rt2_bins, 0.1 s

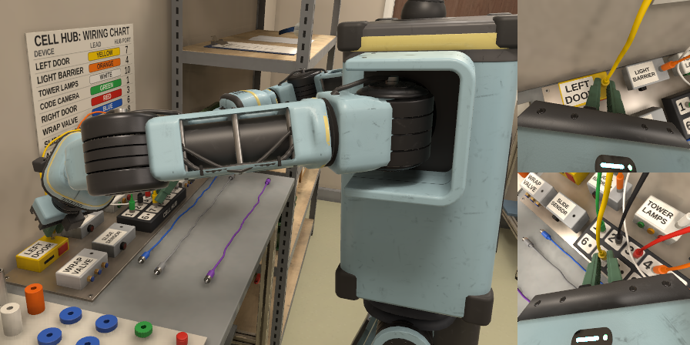R 552 -13 65, 30 56 -77, 88 -48 0, 13. L 642 230 64, 61 -18 -77, -28 -96 0, 12. Base. Camera -64 846 546, 35 -86 -36, -91 -40 6

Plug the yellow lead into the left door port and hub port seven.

0 128 128 125 128 128 128 255 128 128 125 128 128 128 255 128 128 128
